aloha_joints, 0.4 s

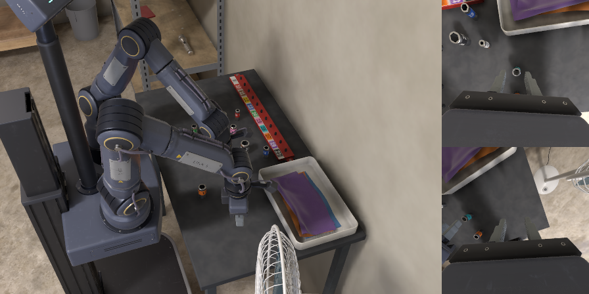R joints -19 4 -37 119 -16 49 11, 353 -323 168, 9 6 -99, -35 -93 -9, 40. L joints -58 50 -15 98 -21 41 49, 407 -103 109, 25 2 -97, -21 -98 -7, 40. Torso joints 504. Base. Camera 44 -1061 1225, 23 67 -70, 94 -33 0
[-1.007, 0.874, -0.256, 1.705, -0.366, 0.709, 0.863, 0.37, -0.334, 0.068, -0.646, 2.070, -0.272, 0.863, 0.197, 0.37, 0.504, 0.000, 0.000, 0.000]

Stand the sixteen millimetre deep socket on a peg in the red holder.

[-1.011, 0.910, -0.287, 1.723, -0.294, 0.649, 1.009, 0.37, -0.348, 0.011, -0.624, 2.122, -0.375, 0.928, 0.061, 0.37, 0.504, 0.000, 0.000, 0.000]
